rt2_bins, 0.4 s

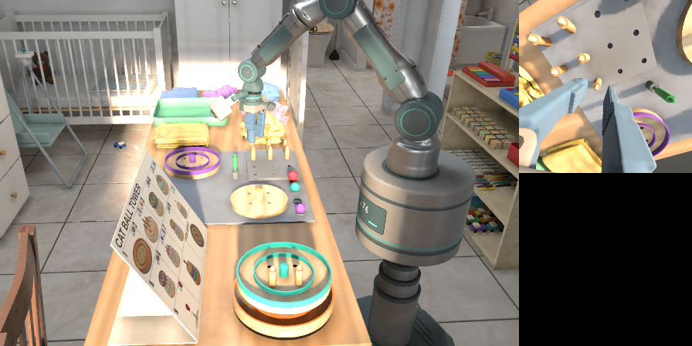R 400 -412 109, 0 0 -100, 86 51 0, 30. Base. Camera 977 1077 823, -33 -82 -47, -93 37 1

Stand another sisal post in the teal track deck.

0 127 124 111 128 128 128 169 128 128 128
